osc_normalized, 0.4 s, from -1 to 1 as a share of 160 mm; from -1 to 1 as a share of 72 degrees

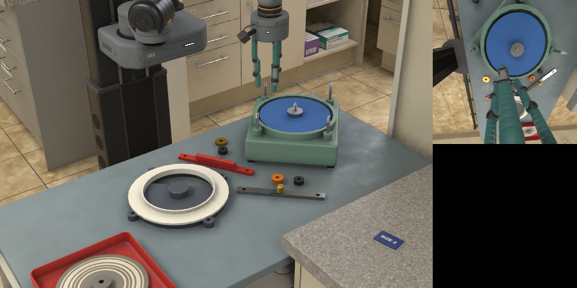R 474 171 196, 0 0 -100, 69 72 1, 46. Base. Camera 1741 -798 993, -72 45 -53, 55 84 -3

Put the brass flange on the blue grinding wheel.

[-0.330, -0.477, -0.033, 0.000, 0.000, 0.000, 0.28, 0.000, 0.000, 0.000]
